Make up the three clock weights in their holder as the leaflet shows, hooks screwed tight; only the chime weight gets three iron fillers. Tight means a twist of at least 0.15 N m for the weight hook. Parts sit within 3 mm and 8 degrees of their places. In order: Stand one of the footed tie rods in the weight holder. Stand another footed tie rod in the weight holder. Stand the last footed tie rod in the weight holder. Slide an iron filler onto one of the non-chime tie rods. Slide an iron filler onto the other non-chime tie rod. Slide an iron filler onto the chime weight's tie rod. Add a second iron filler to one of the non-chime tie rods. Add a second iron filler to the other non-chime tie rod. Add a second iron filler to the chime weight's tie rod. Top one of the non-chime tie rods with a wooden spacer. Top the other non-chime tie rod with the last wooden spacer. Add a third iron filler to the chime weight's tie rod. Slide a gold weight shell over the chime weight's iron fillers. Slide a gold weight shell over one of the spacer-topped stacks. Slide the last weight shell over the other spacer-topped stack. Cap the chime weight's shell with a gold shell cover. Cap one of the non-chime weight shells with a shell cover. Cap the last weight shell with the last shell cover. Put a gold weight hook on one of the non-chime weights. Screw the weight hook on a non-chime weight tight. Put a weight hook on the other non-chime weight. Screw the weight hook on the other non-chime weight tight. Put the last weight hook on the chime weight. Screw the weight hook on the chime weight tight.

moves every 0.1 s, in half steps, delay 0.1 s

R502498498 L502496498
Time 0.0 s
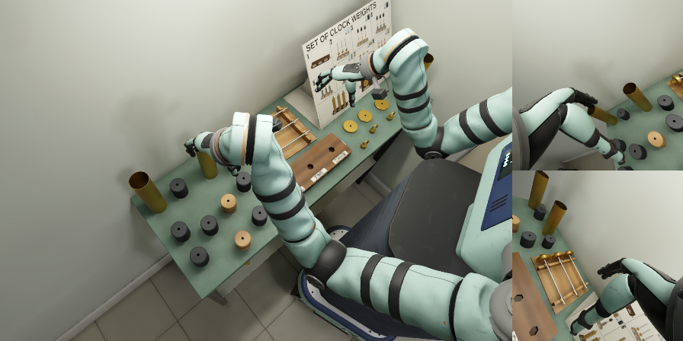C563 R556651383500600500415500553081t513490603i518589604m503590605e620662353 L482637325500600500585500447080t513510603i518411604m503410605e537644275

R502502498e507506520 L502504500e505506510
R502518500e515520551 L502518500e518524527
R502534502e522534571 L502536500e526540540
R502544502e525536582 L502546502e530548544
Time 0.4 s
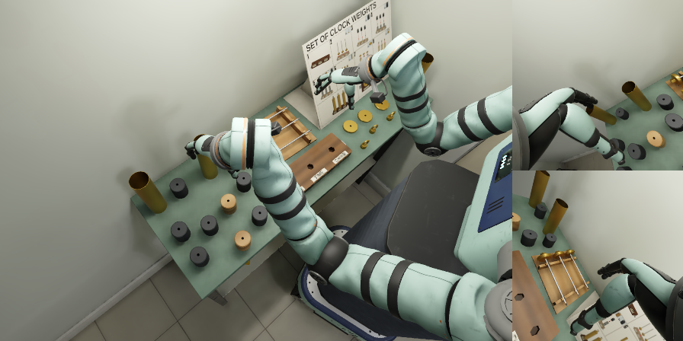C563 R556656383500600500415500553081t513490603i518589604m503590605e624666363 L482642325500600500585500447080t513510603i518411604m503410605e541649279

R500548502e527532584 L502546500e529546546
R502542500e515532559 L502540498e527540548
R502530498e501532544 L502530498e525532552
R502516496e489528525 L502514498e523518557
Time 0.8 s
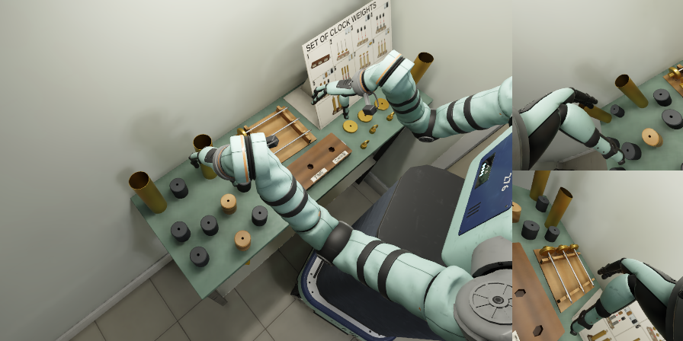C563 R556665383500600500415500553081t513490603i518589604m503590605e628672374 L482651326501600500585500447080t513510603i518411604m503410605e546657287

R502502496e488514507 L502500498e520500543
L504494498e511492519
hold
hold
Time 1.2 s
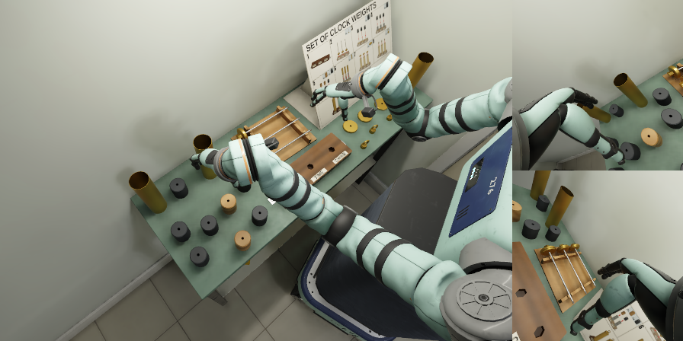C563 R556667383500600500415500553081t513490603i518589604m503590605e627676378 L482652326500600500585500447080t513510603i518411604m503410605e551658296

hold
R500498500
hold
Li501500500m501500500
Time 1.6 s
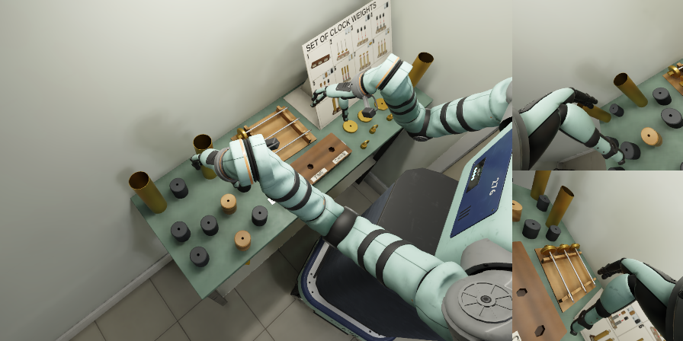C563 R556667383500600500415500553081t513490603i518589604m503590605e627675378 L482652325500600500585500447080t513510603i518411604m503410605e551658296

Li502500500
Lm502500500
hold
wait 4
Ri499500500m500489500
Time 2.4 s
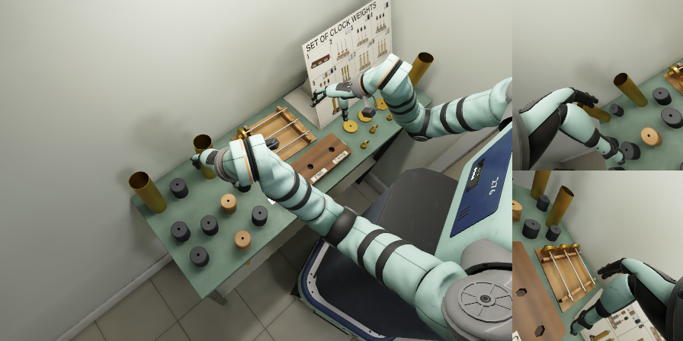C563 R556667383500600500415500553081t513490603i518589604m503590605e627675378 L482652325500600500585500447080t513510603i520411604m506411605e551658296

Ri497500500m500467492
Ri496500500m501453473
Ri496500500m502461461
Rm502480467
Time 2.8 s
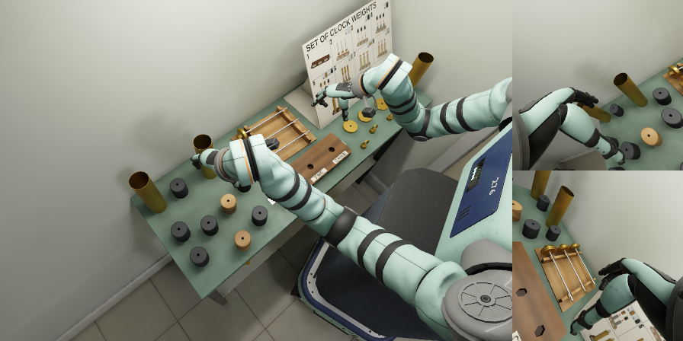C563 R556667383500600500415500553066t513490603i515589604m504548589e627675378 L482652325500600500585500447080t513510603i520411604m506411605e551658296

hold
Rm500499493
Rm500500498
R506490508498504502500 L501498490502498500500
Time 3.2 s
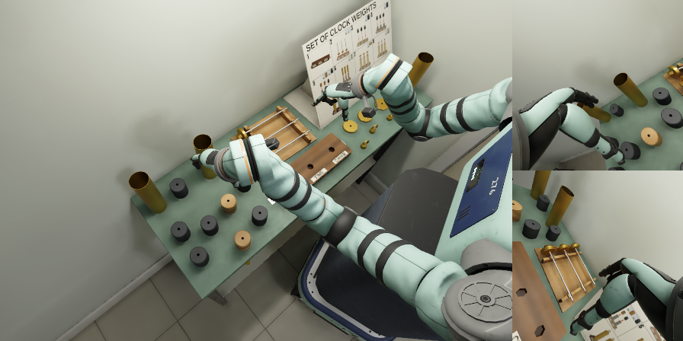C563 R556667383500600500415500553060t513489603i513588604m505536563e627675378 L482652325500600500585500447080t513510603i520411604m506411605e551658296

R512474531494512506500 L500502470508490498500e497514482
R517464547487518509500t500504501i500496501 L502506458516482495500e496524470
R519462549485524511500t500508501i500490497 L502506460522478495500e498528466
R519464545485528513500t500511496i500488491e495490518 L504504466524476495500e500528460
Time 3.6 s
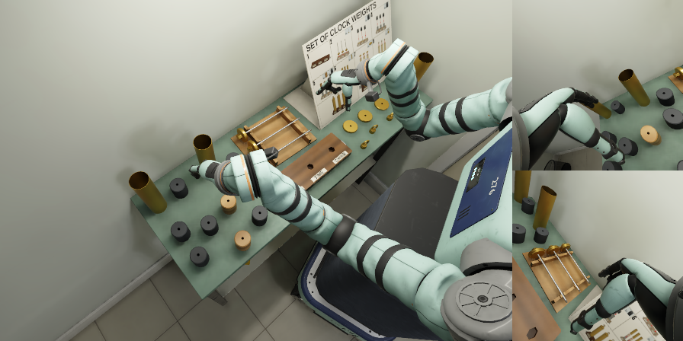C563 R559660392493599491423500564053t513493604i513582606m505537563e624675377 L482654319502599511591503458080t513510603i520411604m506411605e551663290

R516466539487528513500t500513490i500490489e510484537 L506502472526474495500e501528456
R514468535489528515500t500512487i500491489e518484541 L505500474526474497500t500496501i500507501m500504500e501530452
R514470533489530517500t500510490i501490494e522486539 L505502476526476497500t500491501i500513501m500510500e503530450
R512470533489528519500t500511495i501490497e524486535 L505502478528476498500t500489501i500512501m500512500e505530446
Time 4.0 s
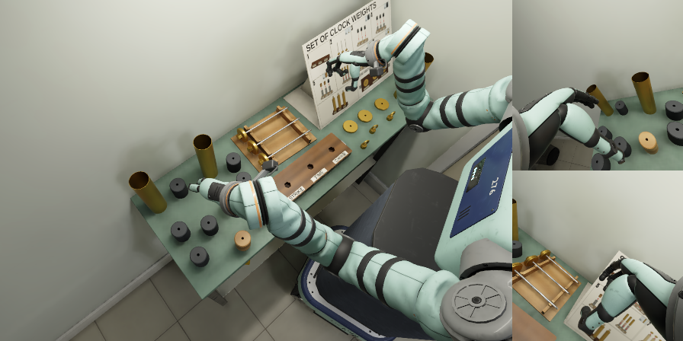C563 R562654400478596485439499579030t513509593i513567593m505537563e628672386 L483654314500595531597507478077t513506604i520418605m506415605e552670280

R510472533489526519500t501510498i501491499e526486532 L505500478528476500500t500494500i500504500m500510500e505528440
R510472533489526521500t501510499e525490523 L507500476528478500500t500496500i500503500m500505500e508528436
R510472535491526522500t501508499i501495499 L506500470528476500500t500499500i500499500m500501500e510526430
R510476533491524524500t500499499m500500499 L504500462528476500500t500488501i500505500m500505500e512524427
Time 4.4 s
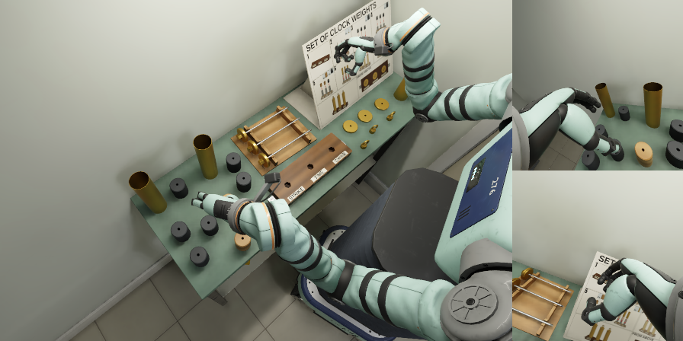C563 R563648408460590483456498590014t514521591i514558592m505537563e633670390 L484655309493586550600510498062t513499605i520424606m506424605e554676266

R510478531491524524500t499494500i500499500m500500499 L503498454528476502500t500497500i500501500m500501500e512520423
R512480529491524524500t500499500i500499500m499500500 L499492442528476500500t500490500i500505500m500505500e509514418
R512482529493524526500t501503500m500500501 L490484427526476495500t500503499i500499500m500499500e493504413
R512482531493524526500t501504500i500499500 L481470419524474495500e480494423
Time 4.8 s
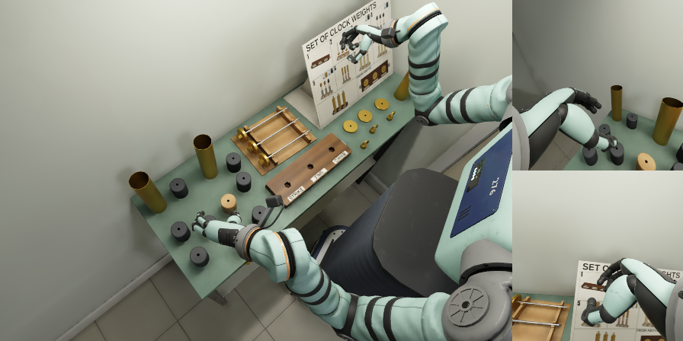C563 R565644416441579485474499597014t514520591i515556591m505536562e635672387 L483653297482574565598507519051t513491605i520428606m505428605e555679247

R516480537493524524500i500498500 L472452420520472495500e470488462
R520478543495522524500t500507498i501492497m500500498 L472440428516474495500e464482496
R519476545497520522500t500501500i500499500m500500499 L481436443512482499500e462480506
R518478539499516516500t500501500i500502501 L490446461508488502500
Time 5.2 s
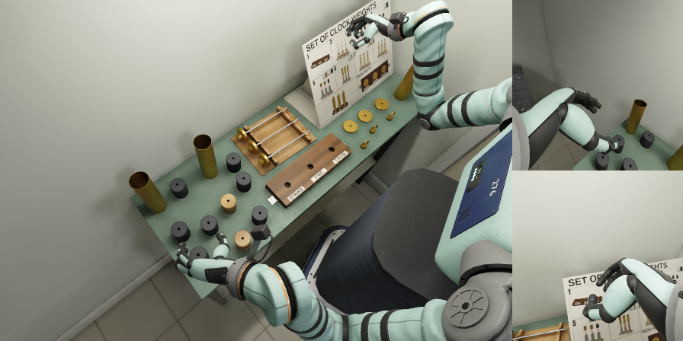C563 R568639425426567493491500600007t514525590i515551590m505536561e636673385 L477641281472565570593500537058t513496604i520426606m506426605e547675243

R511486521t500498501m500500501 L497470480
hold
R502496498500502500500
hold
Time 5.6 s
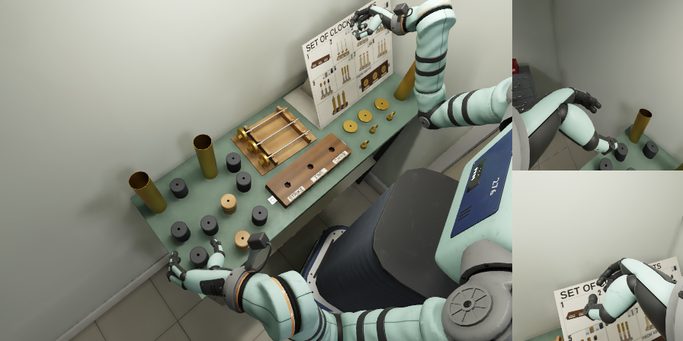C563 R569637428424564496494500600010t514523591i515555592m505536562e636673386 L476637279470564570592500539058t513496604i520426606m506426605e545674243

hold
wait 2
R502496498 L502496498
R502494496 L502494498
hold
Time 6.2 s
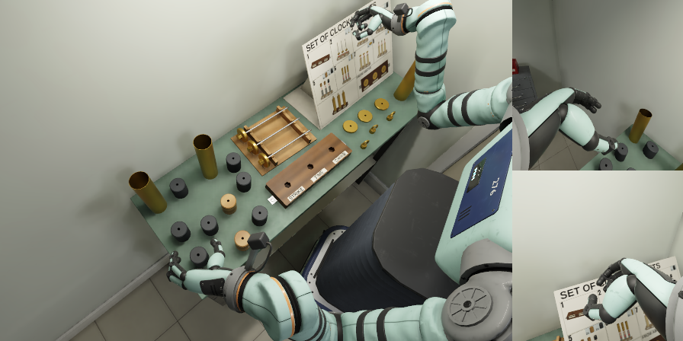C563 R569637428424564496495500600010t514523591i515555592m505536562e636673386 L476637279470564570592500539058t513496604i520426606m506426605e545674243

hold
hold
B501505496
B503516488
B505528480
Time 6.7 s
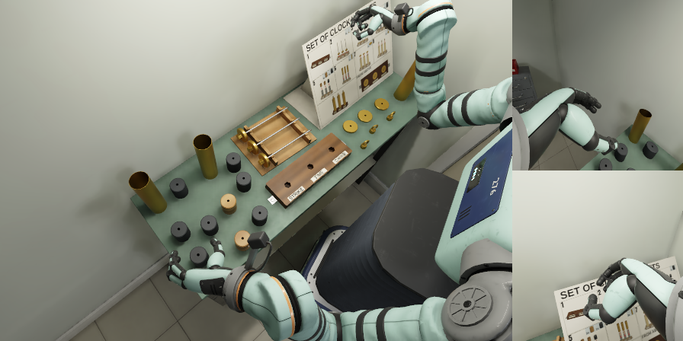C563 R570637428423564496495500600010t514523591i515555592m505536562e636673385 L476637280470564570592501539058t513496604i520426606m506426605e544674243

L493504488 B507539472
B509548464
B510555459
B511559457
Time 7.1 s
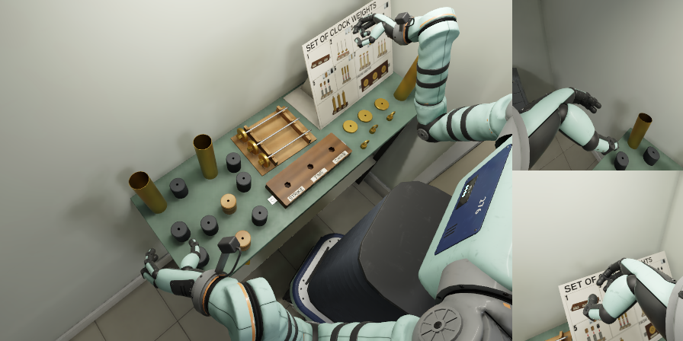C563 R569637418424564504505500600011t514523591i515555592m505536562e630673366 L461637279477564573596500529058t513496604i520426606m506426605e523674236

B512559456
B512557457
B511553460
B509546466
